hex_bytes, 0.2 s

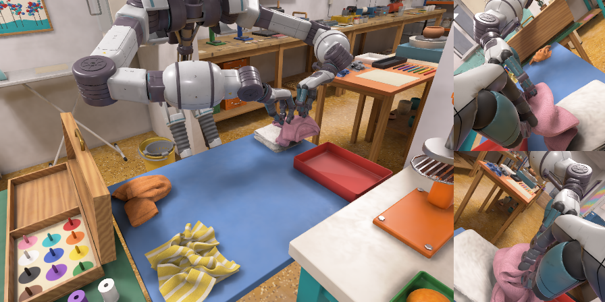R 191 448 956, 29 95 10, 74 -29 60, 0, tips 24 53 151, 35 69 154, 6 67 153. L 281 445 1017, -18 95 -26, 78 30 56, 0, tips 13 -55 150, 28 -63 153, 6 -70 156. Base. Camera 585, -2 51 86, 100 5 0

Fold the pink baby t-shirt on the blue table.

8628127D67FF81D808FFF8008008008008008008008008008537FA7D57FE81D7F8FFF800800800800800800800800800800800800
